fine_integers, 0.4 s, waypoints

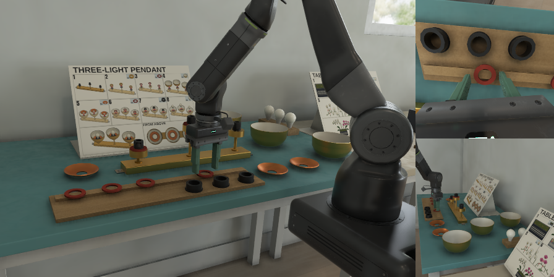R 407 224 41, 0 0 -100, -17 99 0, 56. Base. Camera -441 705 416, 83 -47 -29, -48 -88 6
40650,22419,4096,2610,-31288,54,5643,0,0,0

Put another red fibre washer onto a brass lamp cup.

40643,22477,3090,2611,-31286,61,5343,-6,-2,1
